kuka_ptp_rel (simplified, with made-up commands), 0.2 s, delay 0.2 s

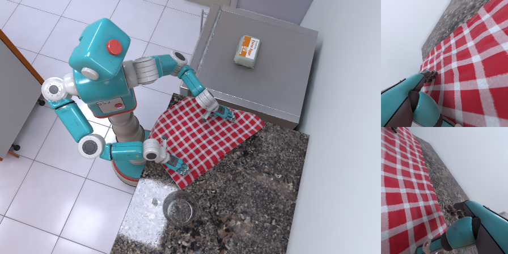R joints 69 -10 -88 69 42 -48 37, 337 193 960, 6 13 -99, 61 78 14, 63, tips 15 -8 81, 14 69 82, 2 70 83, -8 70 80, -19 69 67. L joints -36 32 41 116 20 -71 49, 176 422 908, 0 0 -100, -48 -88 0, 63, tips 10 24 69, 13 -87 70, 2 -89 71, -8 -88 68, -20 -83 54. Torso joints 440. Camera 614 129 2122, -34 12 -93, 27 96 3

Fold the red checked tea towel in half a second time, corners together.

R: PTP_REL {A1 0.49, A2 -0.56, A3 -1.42, A4 0.72, A5 7.43, A6 0.37, A7 -10.75}
L: PTP_REL {A1 -0.52, A2 0.49, A3 -0.41, A4 -0.18, A5 0.01, A6 0.48, A7 0.83}
SET_torso({t1 1.1})
